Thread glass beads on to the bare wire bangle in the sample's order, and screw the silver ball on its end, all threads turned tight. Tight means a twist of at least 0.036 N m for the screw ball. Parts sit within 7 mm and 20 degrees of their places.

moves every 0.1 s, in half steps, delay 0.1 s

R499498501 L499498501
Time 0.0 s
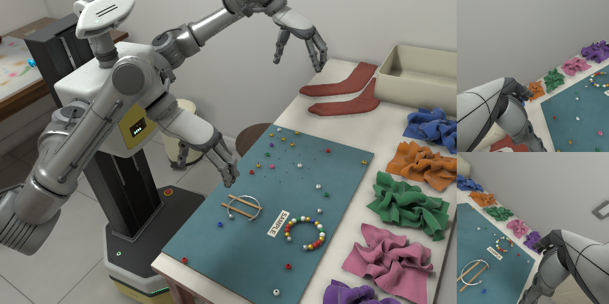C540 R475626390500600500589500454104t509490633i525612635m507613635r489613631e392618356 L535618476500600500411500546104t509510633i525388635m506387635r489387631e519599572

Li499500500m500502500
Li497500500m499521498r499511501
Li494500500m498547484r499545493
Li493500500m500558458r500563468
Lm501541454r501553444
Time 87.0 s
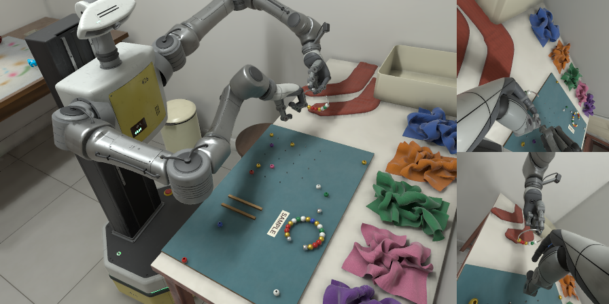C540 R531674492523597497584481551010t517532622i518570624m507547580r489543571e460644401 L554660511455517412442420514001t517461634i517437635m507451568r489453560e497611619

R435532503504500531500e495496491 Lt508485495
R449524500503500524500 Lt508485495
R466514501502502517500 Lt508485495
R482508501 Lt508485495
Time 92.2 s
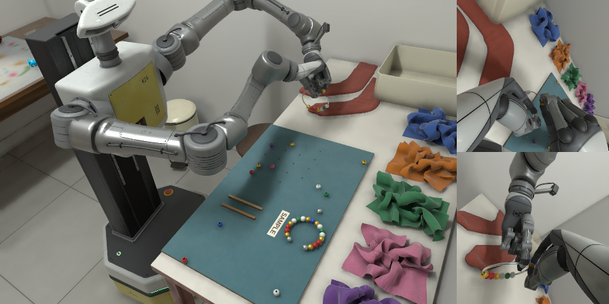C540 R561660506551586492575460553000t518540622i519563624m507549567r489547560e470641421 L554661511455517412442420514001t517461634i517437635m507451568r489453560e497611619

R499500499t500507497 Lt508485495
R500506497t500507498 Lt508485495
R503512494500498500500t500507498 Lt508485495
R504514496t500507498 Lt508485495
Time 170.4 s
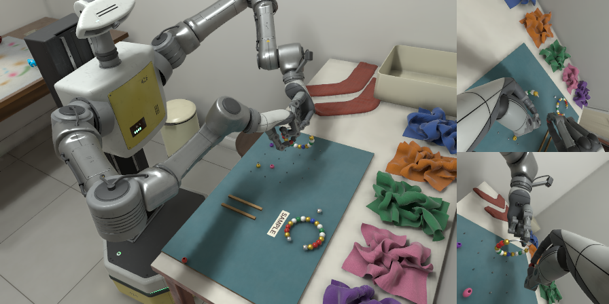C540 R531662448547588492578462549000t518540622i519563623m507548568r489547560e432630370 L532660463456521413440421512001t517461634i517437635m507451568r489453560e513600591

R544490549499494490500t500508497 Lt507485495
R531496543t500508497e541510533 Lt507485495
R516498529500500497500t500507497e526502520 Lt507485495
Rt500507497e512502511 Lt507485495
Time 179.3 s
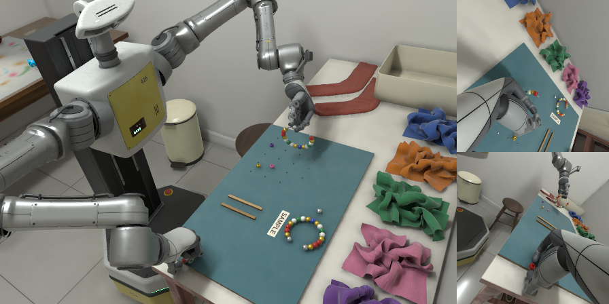C540 R452692377501600501564498577009t517532622i518569624m507547580r489543571e358609360 L532660463456521413440421512001t517461634i517437635m507451568r489453560e513600591

Lt507485495
Rt500502500i500499500 Lt507486495
Rt501505500i500495500 Lt507486495i503517493
Rt501505500 Lt507486495
Rt501505500i501495500 Lt507486495
Rt501505500i501495500 Lt507485495
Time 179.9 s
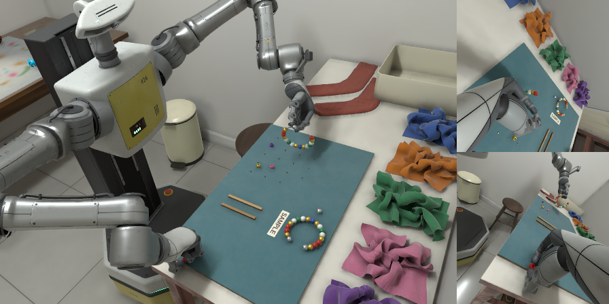C540 R452692377501600501564498577003t517537622i518565624m507547580r489543571e358609360 L532660463456521413440421512002t517462634i518437635m507451568r489453560e513601591

Rt500502500i500498500 Lt507485495
Rt500503499i500497499 Lt507485495
Rt501505497i501495497m500500497r500500497 Lt507485495
Rt501508497i502492496 Lt507485495
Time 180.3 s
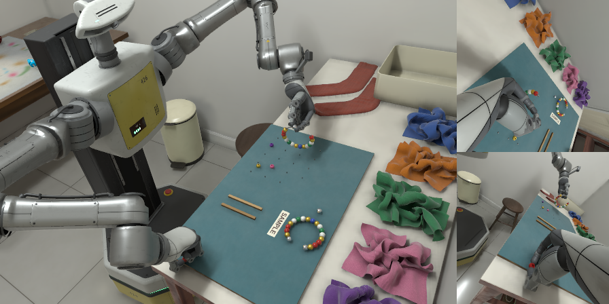C540 R452692377501600501564498577001t518539623i519564624m507547580r489543571e358609360 L532660463456521413440421512002t517462634i518437635m507451568r489453560e513601591

R499492501t500507497m500500496r500500497 Lt507485495
R499484501t501507498i501493497m500500497r500500497 Lt507485495
R499472501t500507498m500500497r500500497 Lt507485495
R501460504t500507498m500500497r500500497 Lt507485495
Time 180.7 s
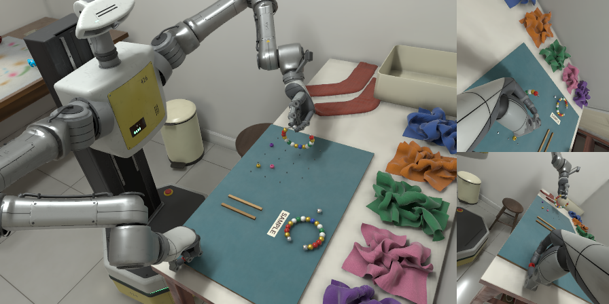C540 R452690377501600501564498577000t518539622i519563623m507547575r489544567e357608360 L532660463456521413440421512002t517462634i518437635m507451568r489453560e513601591

R515448516500502497500t501507498m500500497r500501497 Lt507485495
R530442530500504494500 Lt507485495
R551450548501506489500t501507497m500500497r500501497e524484500 Lt507485495
R566464564501508486500 Lt507485495
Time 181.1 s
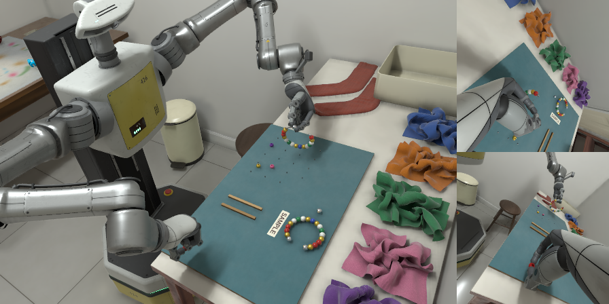C540 R457680381504600501566496575000t518540622i519563623m507547571r489544563e358606360 L532660463456521413440421512002t517462634i518437635m507451568r489453560e513601591

R576474572499508484500 Lt507485495
R577478573501510483500t501507498m500501498r500501498 Lt507485495
R576480572502510482500 Lt507485495
R576480572501510480500e567486499 Lt507485495i502516494
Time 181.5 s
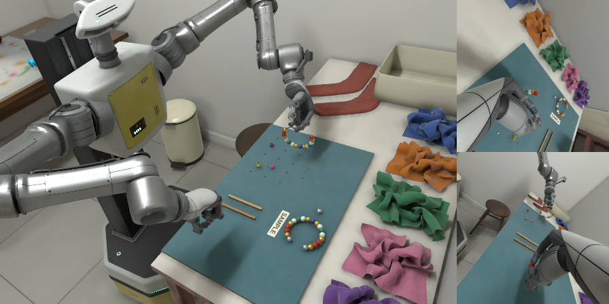C540 R473675395514599501570489571000t518540622i519563623m507547569r489545561e369604359 L532660463456521413440421512002t517462634i518437635m507451568r489453560e513601591

R577480573499510482500 Lt507485495
R579478575499510482500 Lt507485495
R579480575502508482500 Lt507485495
R576480574502508482500 Lt507485495
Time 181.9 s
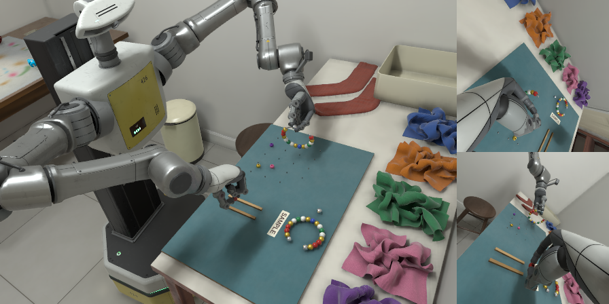C540 R491670409526597499573481566000t518540622i519563623m507548568r489546560e384603359 L532660463456521413440421512002t517462634i517437635m507451568r489453560e513600591

R576482574501508480500 Lt507485495
R577482573501510480500 Lt507485495
R579482572501510480500 Lt507485495
R579480572501510480500 Lt507485495
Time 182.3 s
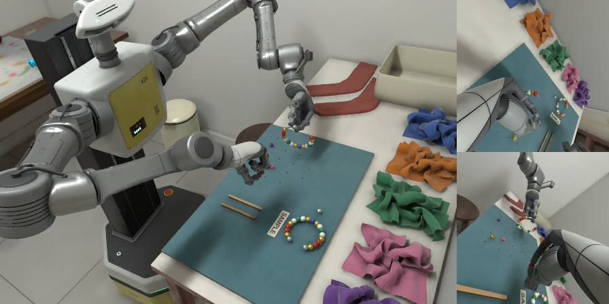C540 R507666424537593497574473561000t518540622i519563623m507548568r489546560e402614359 L532660463456521413440421512002t517462634i517437635m507451568r489453560e513600591

R579480572501510480500 Lt507485495
R577480573502510482500 Lt507485495
R576484574501508483500e599550540 Lt507485495
R571486576501508486500e597538550 Lt507485495
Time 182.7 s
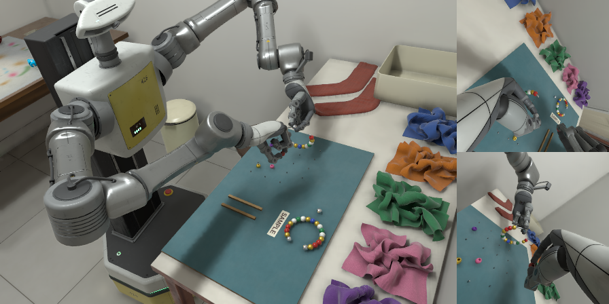C540 R524662439547588495574463556000t518540622i519563623m507548568r489546560e423624365 L532660463456521413440421512002t517462634i517437635m507451568r489453560e513600591

R562490574501506489500 Lt507485495
R549492566 Lt507485495
R534496553 Lt507485495
R522498539 Lt507485495
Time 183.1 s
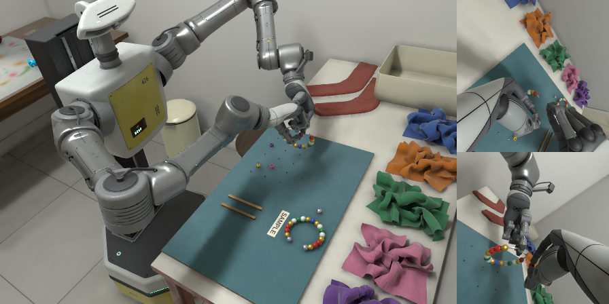C540 R537660454551586494574459554000t518540622i519563623m507548568r489546560e438628375 L532660463456521413440421512002t517462634i517437635m507451568r489453560e513601591

R510498520500500497500 Lt507485495
Lt507485495
Lt507485495
Lt507485495
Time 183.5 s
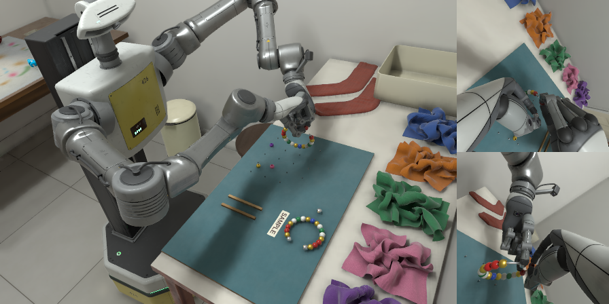C540 R539660458552585494574459554000t518540622i519563623m507548568r489546560e440629377 L532660463456521413440421512002t517462634i517437635m507451568r489453560e513601591

Lt507485495
Lt507485495
Lt507485495
R497498497 Lt507485495
Lt507485495
Lt507485495
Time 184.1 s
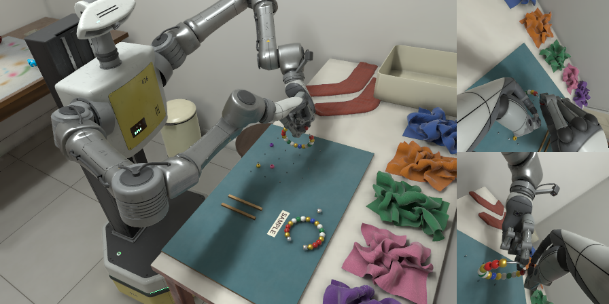C540 R539660457552585494573458554000t518540622i519563623m507548568r489546560e440629376 L532660463456521413440421512002t517462634i517437635m507451568r489453560e513601591

Lt507485495
Lt507485495
R499502499 Lt507485495
R501512499501502501500 Lt507485495
R504516499 Lt507485495
R506514497 Lt507485495
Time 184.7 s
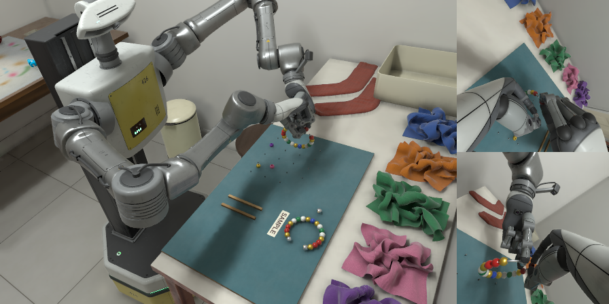C540 R540662457552585494574459553000t518540622i519563623m507548568r489546560e441631377 L532660463456521413440421512002t517462634i517437635m507451568r489453560e513601591

R504512499 Lt507485495
R503510500 Lt507485495
R503506500 Lt507485495
R501502499 Lt507485495
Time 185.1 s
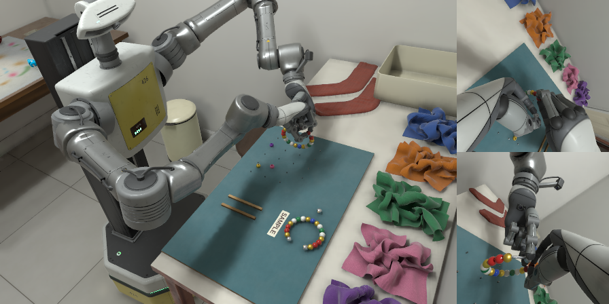C540 R541665457552585494574459553000t518540622i519563623m507548568r489546560e441633377 L532660463456521413440421512002t517462634i517437635m507451568r489453560e513601591

Lt507485495
Lt507485495
Lt507485495
R497500500 Lt507485495
R501504499 Lt507485495
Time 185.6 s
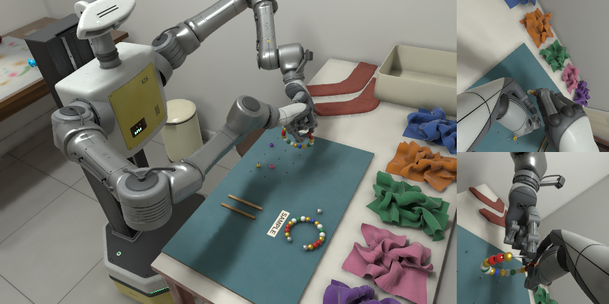C540 R542665457552585494574459553000t518540622i519563623m507548568r489546560e441633377 L532660463456521413440421512002t517462634i517437635m507451568r489453560e513601591

R504508499503500506500 Lt507485495
R506510497509498519500e505468506 Lt507485495
R507508496513494526500e507446510 Lt507485495
R507506496514494528500e507448510 Lt507485495
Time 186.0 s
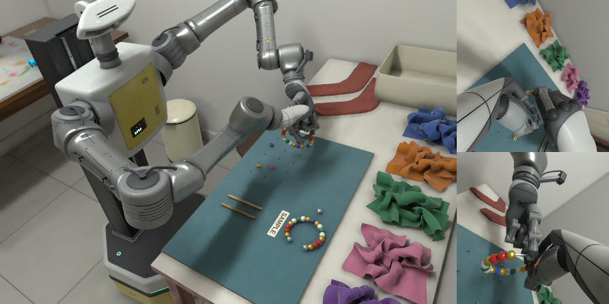C540 R543668457544590498577463552000t518540622i519563623m507548568r489546560e442628378 L532660463456521413440421512002t517462634i517437635m507451568r489453560e513600591

R503504497512496522500e505458512 Lt507485495
R499500499508498512500 Lt507485495
Lt507485495
R497496500 Lt507485495
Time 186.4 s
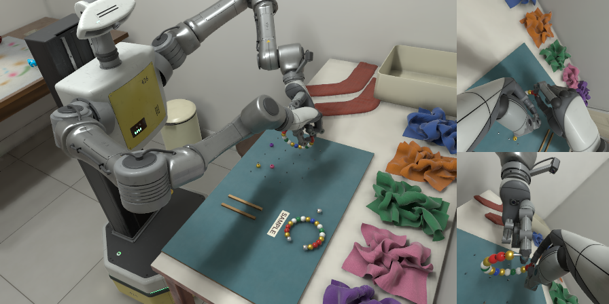C540 R544669457532594506580469552000t518540622i519563623m507548568r489546560e443622380 L532661463456521413440421512002t517462634i517437635m507451568r489453560e513601591

Lt507485495
Lt507485495
Rt501506498i501495498m500501500r500501500 Lt507485495
Rt500502499i500498499 Lt507485495
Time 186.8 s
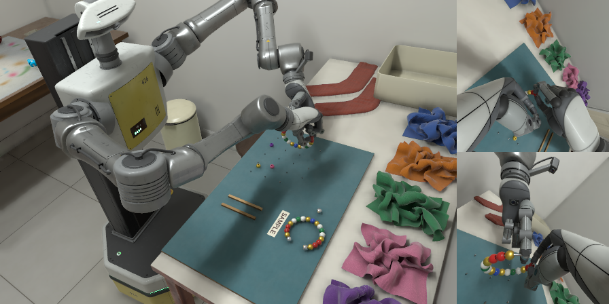C540 R544669457532594506580469552000t518540622i519563623m507548568r489546560e443622380 L532660463456521413440421512002t517462634i517437635m507451568r489453560e513601591

Rt500499500i500501500m500499500r500499500 Lt507485495
Rm500499500r500499500 Lt507485495
Rt500499500 Lt507485495
Rt500499500i500501500 Lt507485495
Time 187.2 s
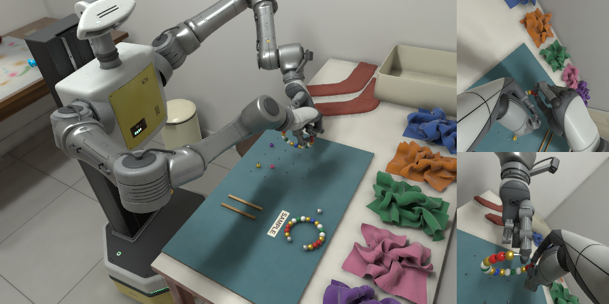C540 R543669457532594506580469552002t518538622i519565623m507548568r489545560e443622380 L532660463456521413440421512002t517462634i517437635m507451568r489453560e513601591

Rt500497500i500503500 Lt507485495
Rt499494500i499506500m500500503r500499503 Lt507485495
Ri499504500m500499506r500499506 Lt507485495
Rm500499509r500498507 Lt507485495
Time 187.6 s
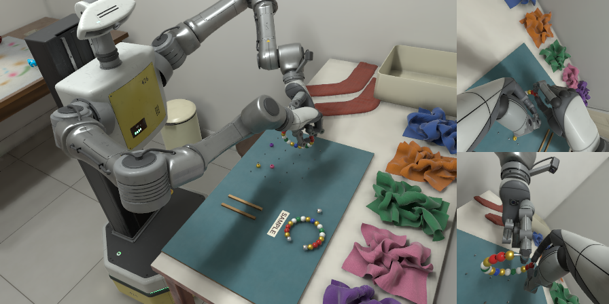C540 R543669457532594506580469552008t517534622i518569623m507547570r489545562e443622380 L532660463456521413440421512002t517462634i517437635m507451568r489453560e513601591

R497496500499500499500t500499500r500499506 Lt507485495
R494492500496500496500m499500505r500499505 Lt507485495
R489486502495502491500m499501503 Lt507485495
R483478502492504485500r500500502 Lt507485495
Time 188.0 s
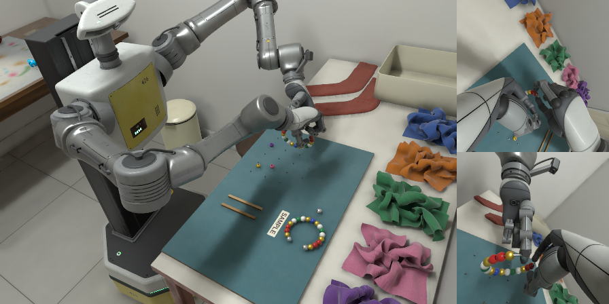C540 R543668457534594504579469552010t517532622i518570623m507546578r489543570e442623379 L532660463456521413440421512002t517462634i517437635m507451568r489453560e513601591

R477472499490506480500 Lt507485495
R468470483490506477500m500500501 Lt507485495
R456476464491506478500 Lt507485495
R443496449496508493500 Lt507485495
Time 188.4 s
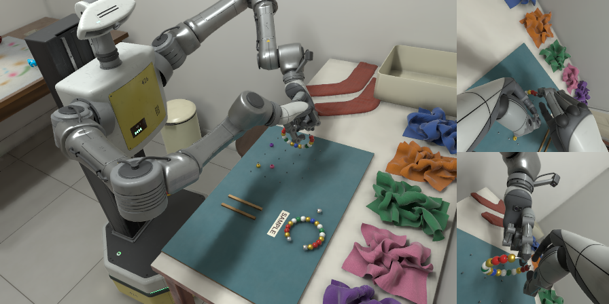C540 R539662455548588496576461551010t517532622i518570623m506547580r489543571e437627374 L532660464456521413440421512002t517462634i517437635m507451568r489453560e513601591

R433518444501510507500 Lt507485495
R435530467505514520500 Lt507485495
R438536497509518527500 Lt507485495
R443536517508518530500e508478509 Lt507485495
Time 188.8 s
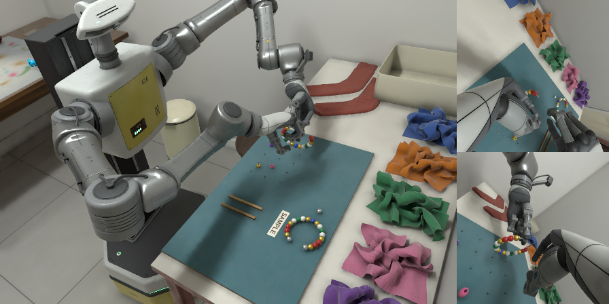C540 R525666446542591493583465544010t517532622i518570623m506547580r489543571e429628368 L532660463456521413440421512002t517462634i517437635m507451568r489453560e513601591

R445536523510520532500 Lt507485495
R445534526510520532500 Lt507485495
R445534526508520530500 Lt507485495
R451530523507518529500 Lt507485495
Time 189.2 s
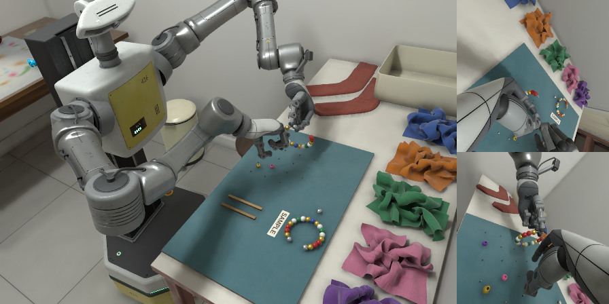C540 R513675451520598496594482529010t517532622i518570623m506547580r489543571e432625370 L532660463456521413440421512002t517462634i517437635m507451568r489453560e513600591

R457526518506516524500 Lt507485495
R467520514505512520500 Lt507485495
R474514513505508514500 Lt507485495
R484508506502504509500 Lt507485495
